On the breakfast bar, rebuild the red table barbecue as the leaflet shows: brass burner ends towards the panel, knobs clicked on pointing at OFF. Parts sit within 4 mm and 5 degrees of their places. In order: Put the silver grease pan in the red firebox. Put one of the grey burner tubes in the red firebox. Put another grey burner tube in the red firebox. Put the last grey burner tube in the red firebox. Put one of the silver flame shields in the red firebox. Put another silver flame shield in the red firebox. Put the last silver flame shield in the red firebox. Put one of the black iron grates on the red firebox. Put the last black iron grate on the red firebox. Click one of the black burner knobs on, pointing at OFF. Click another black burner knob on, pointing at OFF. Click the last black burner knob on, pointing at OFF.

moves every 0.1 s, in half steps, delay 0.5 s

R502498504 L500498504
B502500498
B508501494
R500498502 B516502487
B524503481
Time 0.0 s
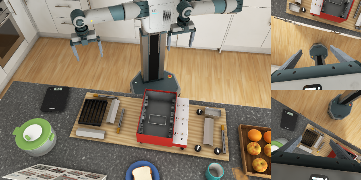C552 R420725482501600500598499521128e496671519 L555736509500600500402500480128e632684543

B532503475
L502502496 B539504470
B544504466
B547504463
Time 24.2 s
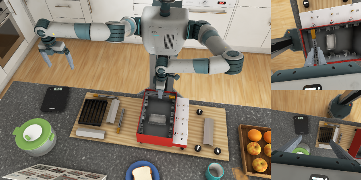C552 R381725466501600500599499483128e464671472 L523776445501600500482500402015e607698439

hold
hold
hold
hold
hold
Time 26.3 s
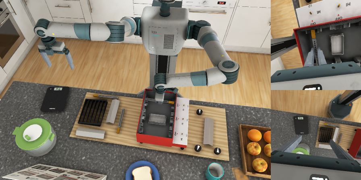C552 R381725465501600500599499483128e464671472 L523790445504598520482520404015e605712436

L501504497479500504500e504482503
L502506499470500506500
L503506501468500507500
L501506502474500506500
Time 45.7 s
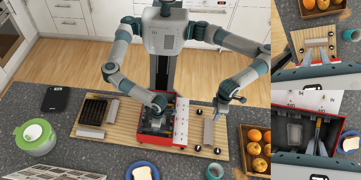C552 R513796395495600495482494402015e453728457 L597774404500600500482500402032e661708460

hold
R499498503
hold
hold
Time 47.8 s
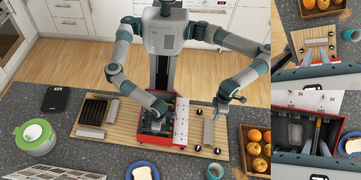C552 R513797395496600501482501402032e457729456 L597774404500600500482500402032e661708460

R405440595
R397462603
R395480607502500499500
R394496609
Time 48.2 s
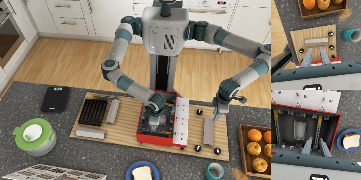C552 R509784398496600501482500402032e451722458 L597774404500600500482500402032e661708460

R394508609
R394518609502498499500
R394528609
R396536608503500496500
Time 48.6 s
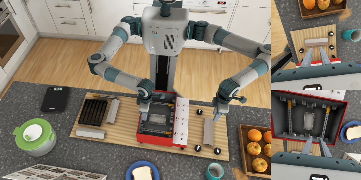C552 R496774411496600500482499402032e432717465 L597773404500600500482500402032e661708460

R396542606
R398546605
R400552604502500499500e405528610
R401556601502498499500
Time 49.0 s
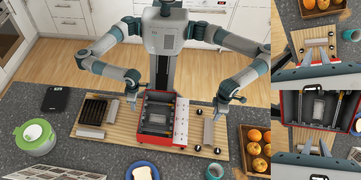C552 R480774427497600499482499402032e413718476 L597774404500600500482500402032e661708460

R403560600
R405562600
R406566599
R410566592499500498500
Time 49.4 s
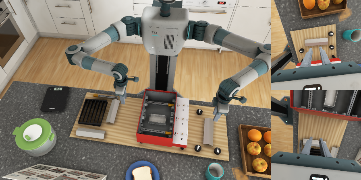C552 R464780443498600500482499402032e395723491 L597773404500600500482500402032e661708460

R415566590
R425560578
R438550565
R458536546502500499500
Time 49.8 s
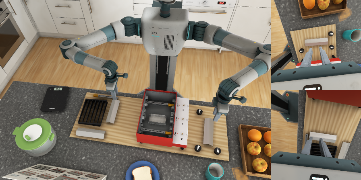C552 R449789458499600500483500401032e382728509 L597773404500600500482500402032e661709460

hold
hold
hold
hold
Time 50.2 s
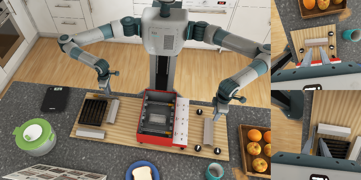C552 R435800472500600499483499401032e373732530 L597773404500600500482500402032e661709460

hold
hold
hold
hold
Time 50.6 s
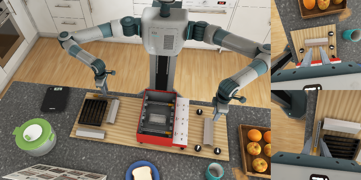C552 R430804477500600500483500401032e371734538 L597773404500600500482500402032e661709460

R503500501
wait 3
R500512500
R498528496
R497546495
R498556496
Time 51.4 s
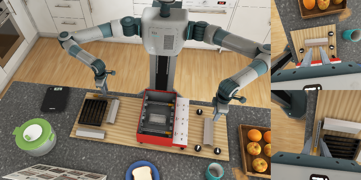C552 R430805477500600500483500401032e371734538 L597773404500600500482500402032e661709460

R499554498
R499546503
R501528502
hold
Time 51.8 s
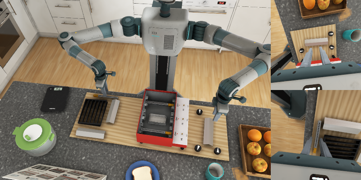C552 R430807477500600500483500401032e371735538 L597773404500600500482500402032e661709460

R501504502
hold
hold
hold
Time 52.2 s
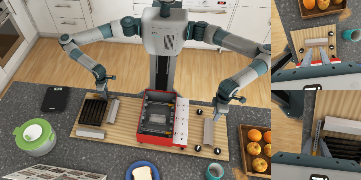C552 R429815476500600501483501401032e371738537 L597773404500600500482500402032e661709460

R501498502500500500468
hold
hold
hold
hold
